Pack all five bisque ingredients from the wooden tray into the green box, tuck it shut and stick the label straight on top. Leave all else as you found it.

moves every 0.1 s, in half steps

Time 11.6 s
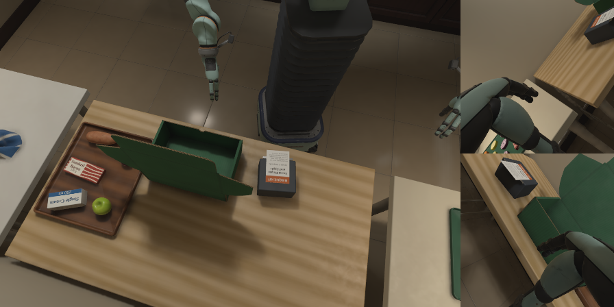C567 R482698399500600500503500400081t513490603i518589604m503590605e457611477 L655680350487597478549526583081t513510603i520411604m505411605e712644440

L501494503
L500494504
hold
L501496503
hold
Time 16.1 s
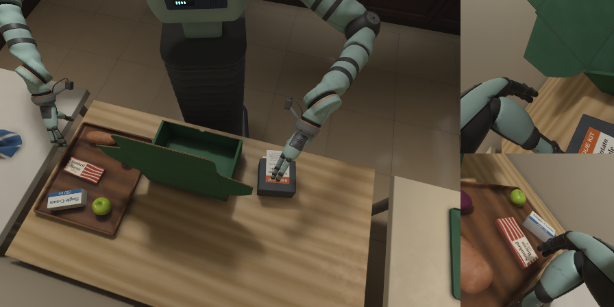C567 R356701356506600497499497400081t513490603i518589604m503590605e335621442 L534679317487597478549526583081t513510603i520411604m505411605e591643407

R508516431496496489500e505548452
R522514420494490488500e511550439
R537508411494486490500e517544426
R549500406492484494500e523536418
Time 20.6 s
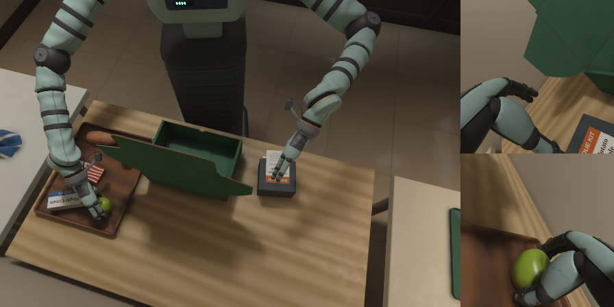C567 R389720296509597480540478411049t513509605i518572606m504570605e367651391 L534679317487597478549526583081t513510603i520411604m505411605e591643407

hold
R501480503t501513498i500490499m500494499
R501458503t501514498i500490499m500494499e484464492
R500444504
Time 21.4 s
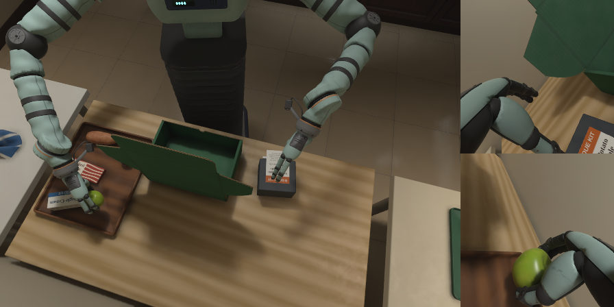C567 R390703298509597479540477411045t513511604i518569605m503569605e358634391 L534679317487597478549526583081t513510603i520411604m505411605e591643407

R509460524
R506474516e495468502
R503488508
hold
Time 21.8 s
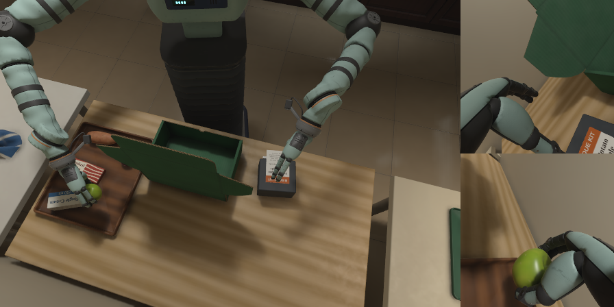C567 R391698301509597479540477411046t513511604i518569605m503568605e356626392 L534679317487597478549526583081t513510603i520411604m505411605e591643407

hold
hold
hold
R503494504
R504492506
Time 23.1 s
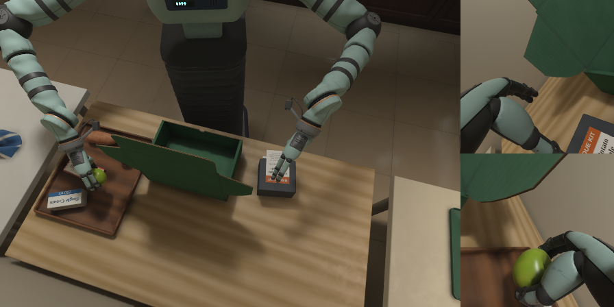C567 R390702318507598480531478407046t513511604i518569605m503568605e347632406 L534679317487597478549526583081t513510603i520411604m505411605e591643407

R516504603497520501500
R539490591500520500500
R560476579500520500500
R579466557500520500500
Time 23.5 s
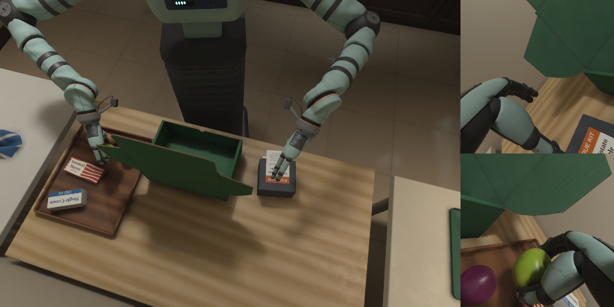C567 R397700338503597477516477404046t513511604i518569605m503568605e342639419 L534679317487597478549526583081t513510603i520411604m505411605e591643407

R590458534501520498500
R597456515501518498500e543550443
R600460503502518501500e562558425
R601468492501520503500e583566418
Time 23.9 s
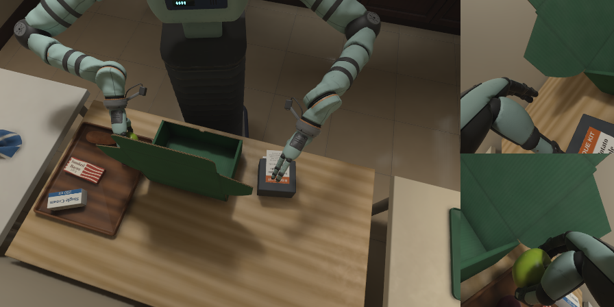C567 R415693342501597477503477403046t513511604i518569605m503568605e351650409 L534679317487597478549526583081t513510603i520411604m505411605e591643407

R603478484499520502500e600568419
R601492477500520500500e612562427
R600506472500520500500e618554438
R589526467499520502500
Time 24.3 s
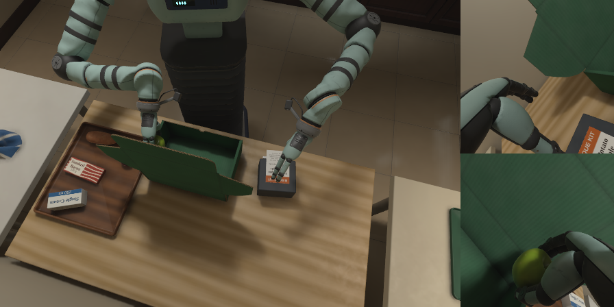C567 R438690338497598478487478403046t513511604i518569605m503568605e375664393 L534679317487597478549526583081t513510603i520411604m505411605e591643407

R576546465499518502500
R547560471498514499500
R514570480498510499500e529510496
R496572485e509502500
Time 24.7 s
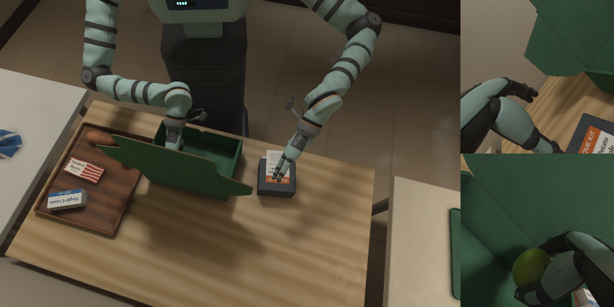C567 R453701331494597479475478406046t513511604i518569605m503568605e391670389 L534679317487597478549526583081t513510603i520411604m505411605e591643407

R491570487e504502502
R490558493e503504504
R494546499e503506504
R497530501
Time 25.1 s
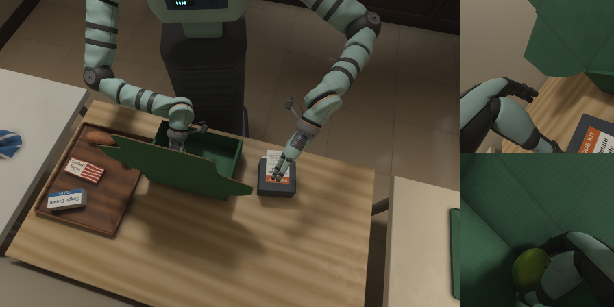C567 R452717328494597478474477406046t513511604i518569605m503568605e392671390 L534679317487597478549526583081t513510603i520411604m505411605e591643407

R497520501t500511499i499493500m501496500
R496510503t500504500i500497500m500499500
R496500503t500499500i500501500m500501500
Rt500499500
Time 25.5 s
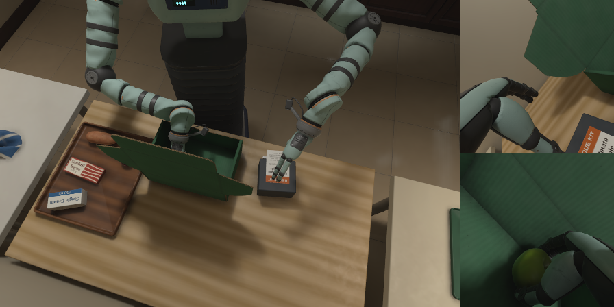C567 R452720328494597478474477406047t513509604i518570605m504569605e392671390 L534679317487597478549526583081t513510603i520411604m505411605e591643407

Rt500498500i500502500m500502500
Rt500498500i500503500m500502500
Rt500495500i500505500m500505500
Rt500492500i500508500m500506500
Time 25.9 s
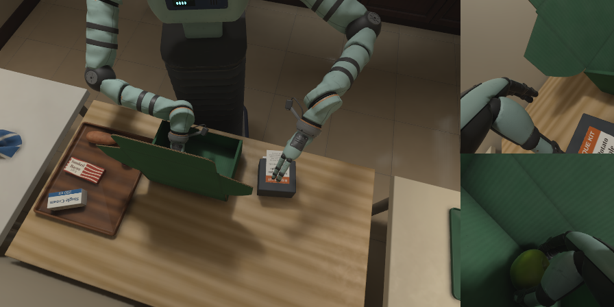C567 R452720328494597478474477406052t513507604i518573605m504571605e392671390 L534679317487597478549526583081t513510603i520411604m505411605e591643407

Rt500494500i500505500m500505500
Rt500497500i500502500m500503500
hold
hold
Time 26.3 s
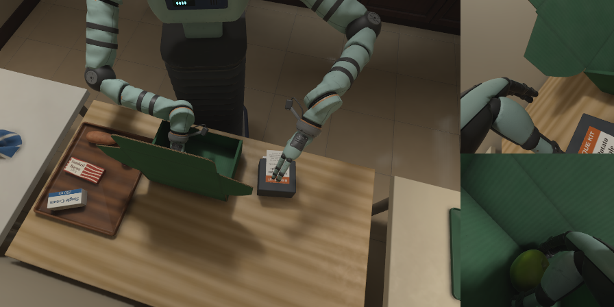C567 R452720328494597478474477406064t513501604i518578605m503577605e392671390 L534679317487597478549526583081t513510603i520411604m505411605e591643407

hold
hold
R496498503
R495498502
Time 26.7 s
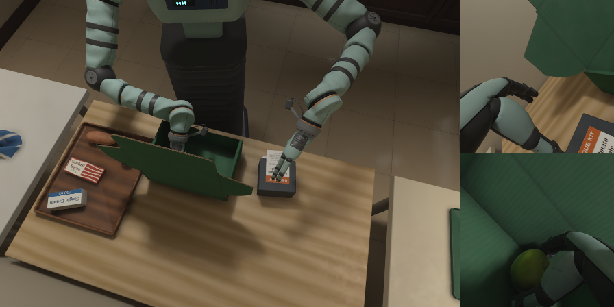C567 R452720328494597478474477406064t513501604i518578605m503577605e392671390 L534679317487597478549526583081t513510603i520411604m505411605e591643407

R497498501
hold
hold
R499474502
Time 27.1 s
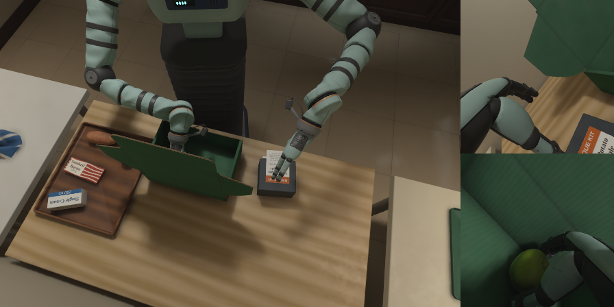C567 R452720328494597478474477406064t513501604i518578605m503577605e392671390 L534679317487597478549526583081t513510603i520411604m505411605e591643407

R498448504
R498436508e493488492
R500430513t500498500i499501500m500503500e493488492
R494422522503500499500e490492498
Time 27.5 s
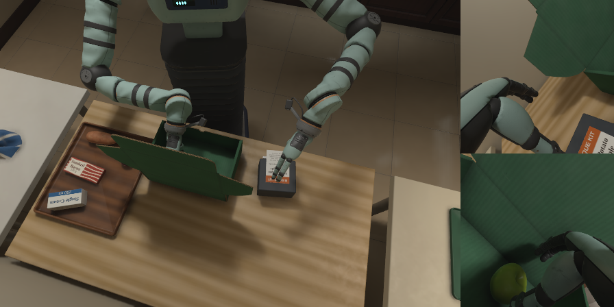C567 R452705330494597478474478406066t513500604i518579605m503579605e390669389 L534679317487597478549526583081t513510603i520411604m505411605e591643407

R480420528507498499500i500501500e479494503
R449438533512496499500e454492514
R419462535514496498500e428486526
R407480533514496498500e415476535
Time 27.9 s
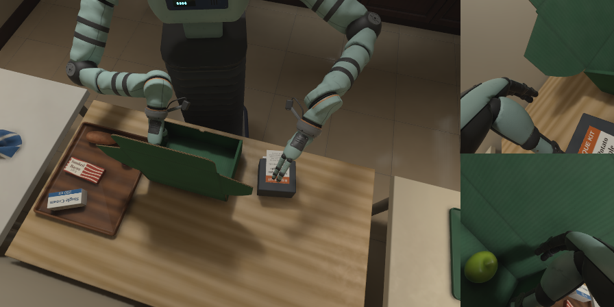C567 R442694336496599486476485404068t513499604i518579605m503580605e380667393 L534679317486597478549526583081t513510603i520411604m505411605e591643407

R403490532514496498500e412468540
R403496532514496498500e412464547
R405498533514496498500
R407498533514496498500
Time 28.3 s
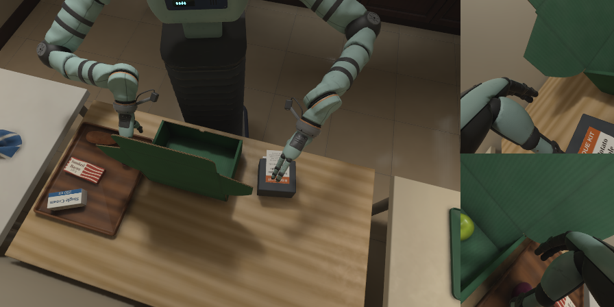C567 R418693344499600497480497402068t513499604i518579605m503580605e360660403 L534679317487597478549526583081t513510603i520411604m505411605e591643407

R406498535515496496500
R406502535515494496500
R406504535514494498500
R407508533514496498500
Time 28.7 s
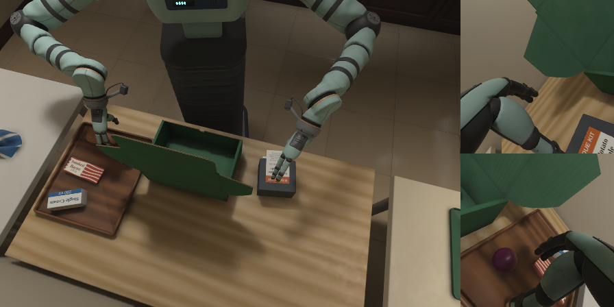C567 R397695352501600508485508402068t513499604i518579605m503580605e344647419 L534679317487597478549526583081t513510603i520411604m505411605e591643407

R408510532514496498500
R415514531514496498500
R425516527512496499500
R444520520509498500500
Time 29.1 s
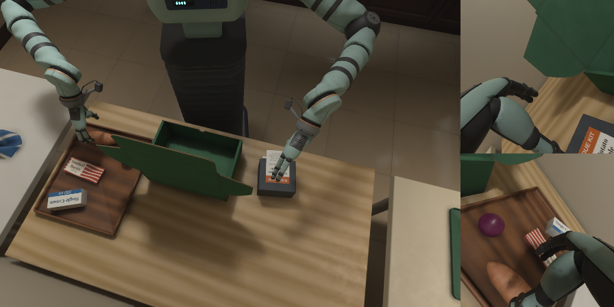C567 R379698358502598518488518402068t513499604i518579605m503580605e338634431 L534679317487597478549526583081t513510603i520411604m505411605e591643407

R465520514507498499500
R483512508
hold
hold
hold
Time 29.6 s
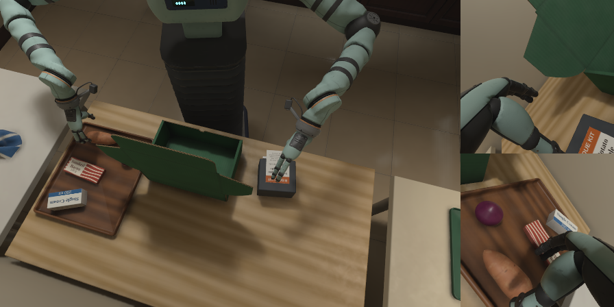C567 R376701359502598520489520403068t513499604i518579605m503580605e337633433 L534679317487597478549526583081t513510603i520411604m505411605e591643407

hold
hold
R504498502
hold
R501496503
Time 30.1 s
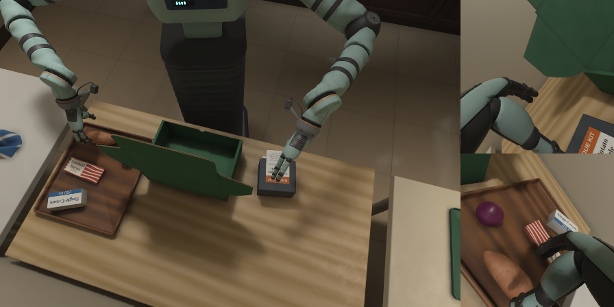C567 R376701359502598520489520403068t513499604i518579605m503580605e337633432 L534679317487597478549526583081t513510603i520411604m505411605e591643407

hold
hold
R501518503500502500500
R501542503500504500500
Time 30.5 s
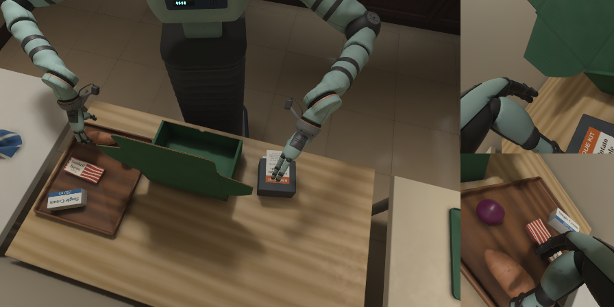C567 R376704359503598520488521403068t513499604i518579605m503580605e337634432 L534679317487597478549526583081t513510603i520411604m505411605e591643407

R501552503500506500500
R500554504500506500500
R503546504500504500500
R503538504
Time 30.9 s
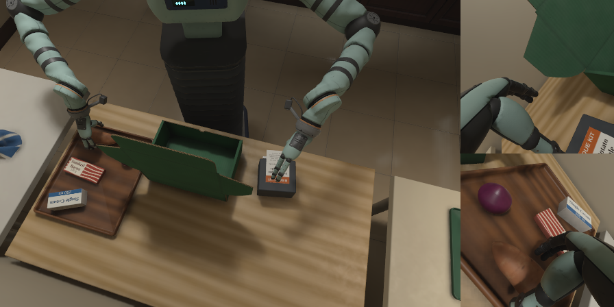C567 R376716359504598521484521404068t513499604i518579605m503580605e339644432 L534679317487597478549526583081t513510603i520411604m505411605e591643407

R501530503499502502500
R501520503
R501508503
hold
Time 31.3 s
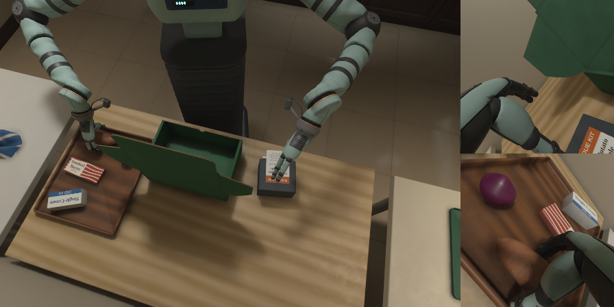C567 R376720359503598521483521404068t513499604i518579605m503580605e341648433 L534679317487597478549526583081t513510603i520411604m505411605e591643407

R499498502
Rt500503500i500496500m500497500
Rt500509500i500491500m500491500
Rt500512500i500487500m500488500
Rt500512500i500489500m500488500
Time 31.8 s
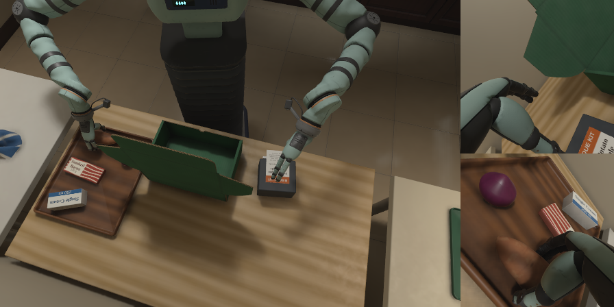C567 R376720359503598521483521404049t513508605i518569605m503570605e341648433 L534679317487597478549526583081t513510603i520411604m505411605e591643407

Rt500504500i500495500m500495500
Rt500504500i500497500m500496500
Rt500501500m500500501
Rt500507500i500495500m500498500
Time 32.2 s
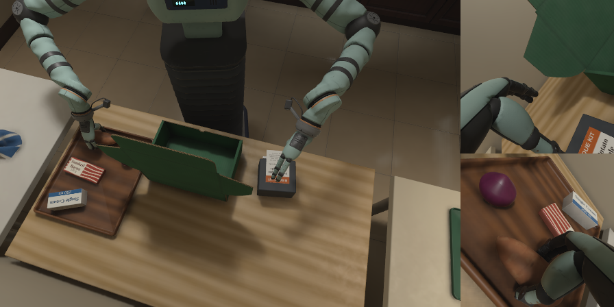C567 R376720359503598521483521404043t513511605i518565605m503567606e341648433 L534679317487597478549526583081t513510603i520411604m505411605e591643407

Rt500512498i500492499m500497499
Rt501513498m500496499
R501494503t501514498i499490498m500494499
R501474503i499489498
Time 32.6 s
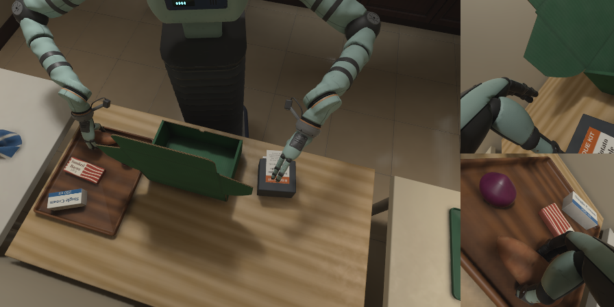C567 R376720360503598521483521404039t513513604i518564605m503566605e341648433 L534679317487597478549526583081t513510603i520411604m505411605e591643407

R502454501
R504442500
R505436498
R512436497
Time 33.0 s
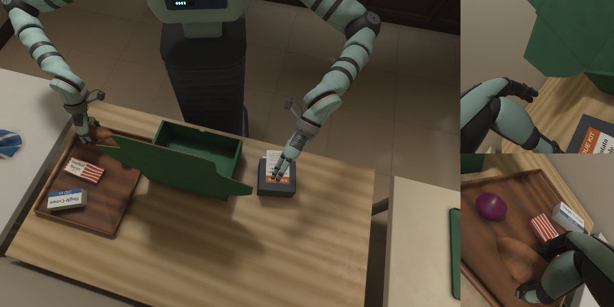C567 R377707359503598520483521404039t513513605i518564605m503565605e338640432 L534679317487597478549526583081t513510603i520411604m505411605e591643407

R520440496
R522452495
R520466496
R512480499
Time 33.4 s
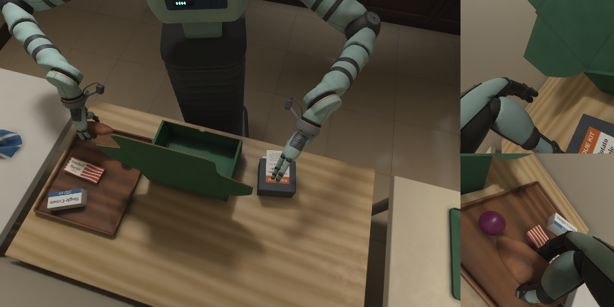C567 R381698358503598520483521404039t513513605i518564605m503565605e338635429 L534679317487597478549526583081t513510603i520411604m505411605e591643407

R504490502
hold
hold
R526490492497500501500
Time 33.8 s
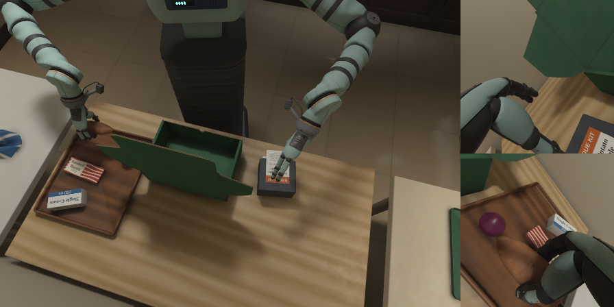C567 R382698358503598520483520404039t513513605i518564605m503565605e338635429 L534679317487597478549526583081t513510603i520411604m505411605e591643407

R554484484493502501500
R576480476490502502500
R589478471490502502500
R597476468488502503500
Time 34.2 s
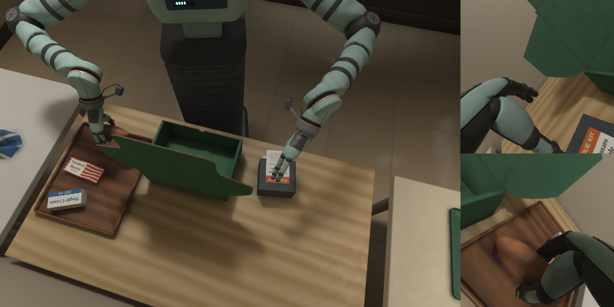C567 R399694351502599513481513403039t513513605i518564605m503565605e344644418 L534679317487597478549526583081t513510603i520411604m505411605e591643407

R599478467486504502500
R599480467486504502500
R599482469488502503500
R599484469488502503500
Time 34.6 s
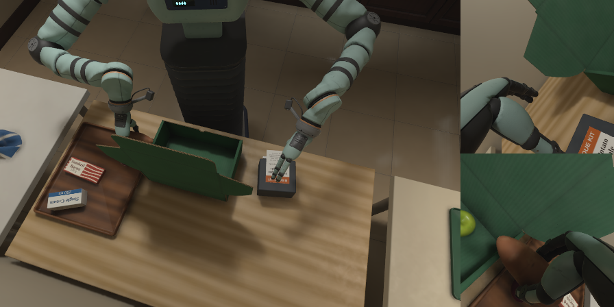C567 R422691343500600503479503402039t513512605i518564605m503565605e358654401 L534679317487597478549526583081t513510603i520411604m505411605e591643407

R599488467488502501500
R599492467488502501500
R599496469486502502500
R598498471486502502500
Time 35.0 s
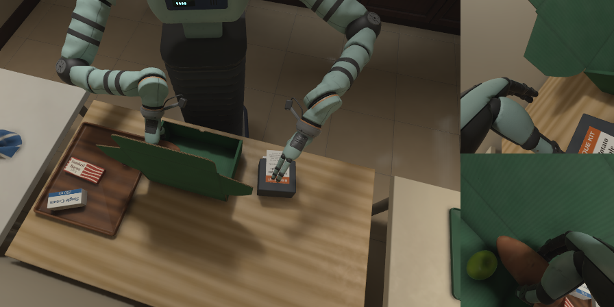C567 R444690335498600494477493403039t513512605i518564605m503565605e378660388 L534679317487597478549526583081t513510603i520411604m505411605e591643407

R598500471488502503500
R597506468487504500500
R595512467487504500500
R587528470488502503500e587492479
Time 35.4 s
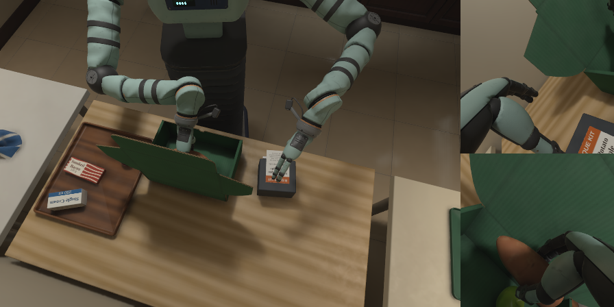C567 R464692328495599486475485404039t513512605i518563605m503565605e401662381 L534679317487597478549526583081t513510603i520411604m505411605e591643407

R574544471488502501500e578490486
R543558474489502499500e550498497
R513570482e524506505
R495570487e513510506
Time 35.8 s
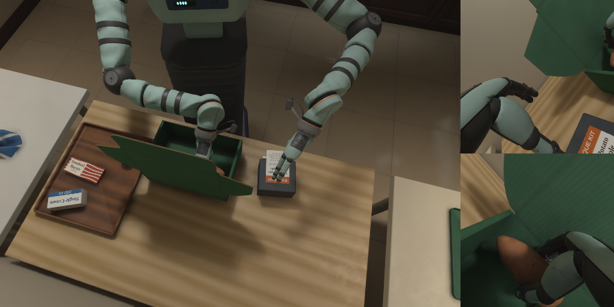C567 R476707322494598479474478406039t513512605i518563605m503565605e413661379 L534679317487597478549526583081t513510603i520411604m505411605e591643407

R490568489498500499500e510510507
R490558493
R494544499
R495530502
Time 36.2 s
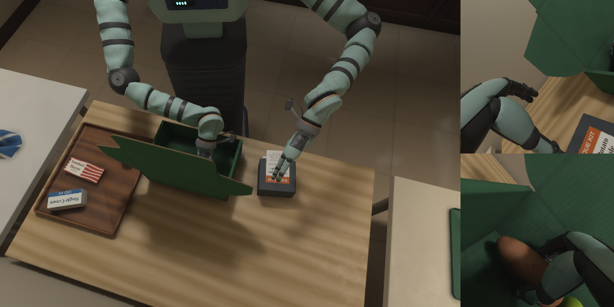C567 R475719320494597478474477406039t513512605i518563605m503565605e416664381 L534679317487597478549526583081t513510603i520411604m505411605e591643407

R496518503t500511499i500493499m500497500
R496508503t500504500i500498500m500499500
Rt500499500i500501500m500501500
Rt500499500i500501500m500501500
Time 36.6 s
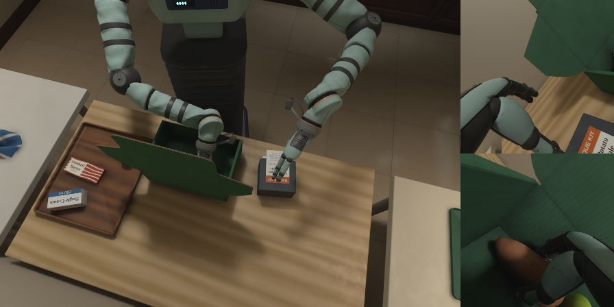C567 R474721320494597478474477406041t513511605i518564605m503566606e416665382 L534679317487597478549526583081t513510603i520411604m505411605e591643407

Rt500498500i500502500m500502500
Rt500498500i500502500m500503500
Rt500495500i500506500m500506500
Rt500496500i500506500
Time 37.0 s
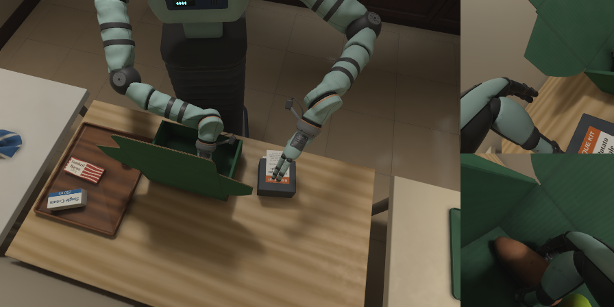C567 R474721320494597478474477406050t513507605i518569605m503570606e416665382 L534679317487597478549526583081t513510603i520411604m505411605e591643407

Rt500498500
hold
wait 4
R496496503
hold
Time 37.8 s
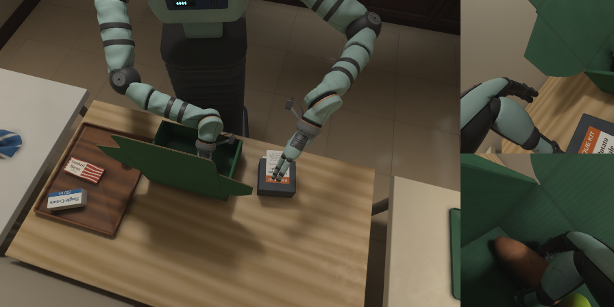C567 R474721320494597478474477406053t513506605i518572605m503572606e416665382 L534679317487597478549526583081t513510603i520411604m505411605e591643407

hold
hold
R497472501
R498448504
R498434508e485482489
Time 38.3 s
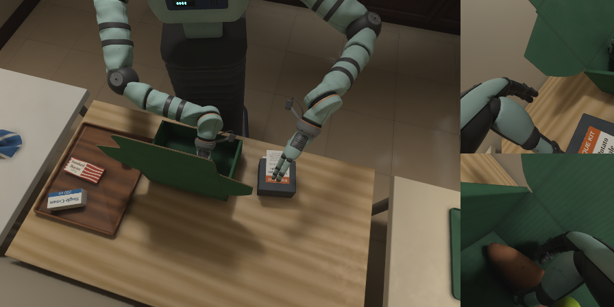C567 R474717320494597478474477406053t513506605i518572605m503572606e414664381 L534679317487597478549526583081t513510603i520411604m505411605e591643407

R498426514t500497500i500503500m500503500e484482488
R487422523502498501500t500491500i500509500m500509500e475488493
R469422528504496502500t500491500i500510500m500509500e460494496
R443438533505494504500e438498504
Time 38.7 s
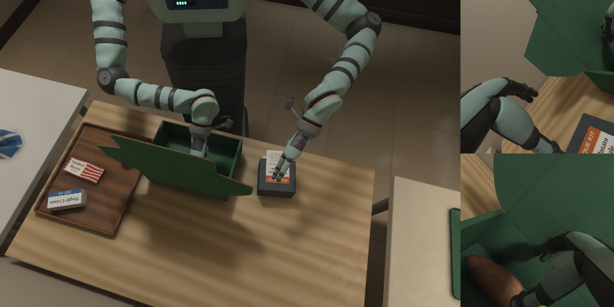C567 R471699325494598479475478406068t513499605i518580606m503580606e408661379 L534679317486597478549526583081t513510603i520411604m505411605e591643407

R418458534504494506500e419500513
R407468533505492504500e410494517
R403474532506492505500e406488522
R401480531506494505500e408484527
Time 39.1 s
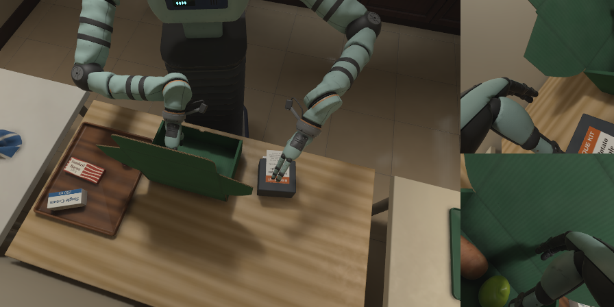C567 R455692331492598481481480404073t513497605i518582605m503582606e388660383 L534679317486597478549526583081t513510603i520411604m505411605e591643407

R401482531506494505500e407476533
R401486531506492507500e406470540
R401488531506492507500e408462545
R400492530506494505500
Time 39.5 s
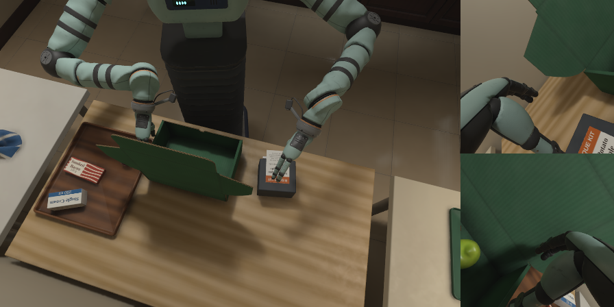C567 R433689337489598484488483402073t513497605i518582605m503582606e366654392 L534679317486597478549526583081t513510603i520411604m505411605e591643407

R400494530506494505500
R400500528505492504500
R404506525505492504500
R406520515506492505500
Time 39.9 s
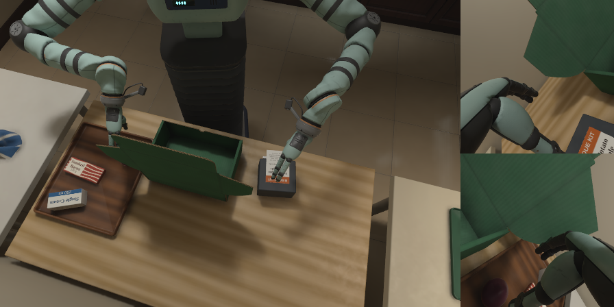C567 R408689344486598488495487401073t513497605i518582605m503582606e349643407 L534679317487597478549526583081t513510603i520411604m505411605e591643407

R411534500506492505500
R421538471505492504500
R432536448505494504500e497488501
R437526433505494504500
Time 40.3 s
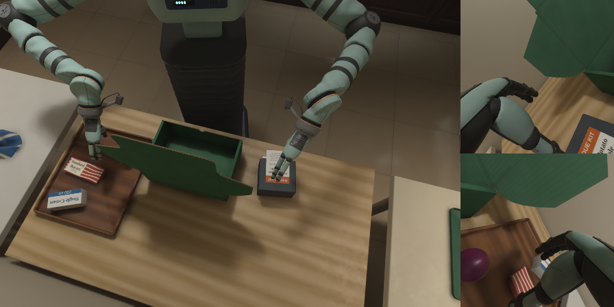C567 R390697338483598491502491400073t513497605i518582605m503582606e343637414 L534679317487597478549526583081t513510603i520411604m505411605e591643407

R436514425505492504500
R436506425505492504500
R436500425503492504500
R436498425502492505500
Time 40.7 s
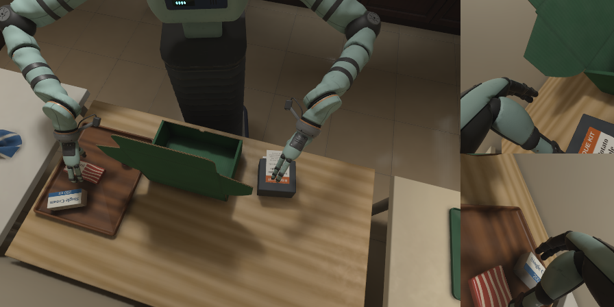C567 R375700321480598494508495400073t513497605i518582605m503582606e346636409 L534679317487597478549526583081t513510603i520411604m505411605e591643407

R435498427504492506500
R439498432505494504500
R448500438503494504500
R460506453501494503500
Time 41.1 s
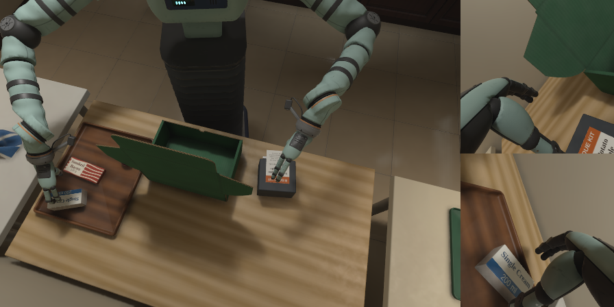C567 R361700306478597496514499401073t513497605i518582605m503582606e352637400 L534679317487597478549526583081t513510603i520411604m505411605e591643407

R473508467501496503500
R487504485
hold
R504496502
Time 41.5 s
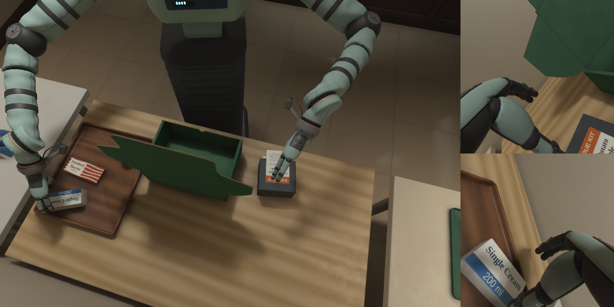C567 R357702301477597496516500401073t513497605i518582605m503582606e355639396 L534679317487597478549526583081t513510603i520411604m505411605e591643407

hold
hold
hold
R504498502
hold
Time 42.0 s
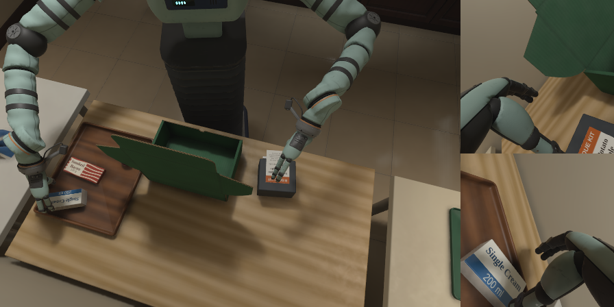C567 R357702301476597496516500401073t513497605i518582605m503582606e356639396 L534679317487597478549526583081t513510603i520411604m505411605e591643407

R504496502
hold
hold
hold
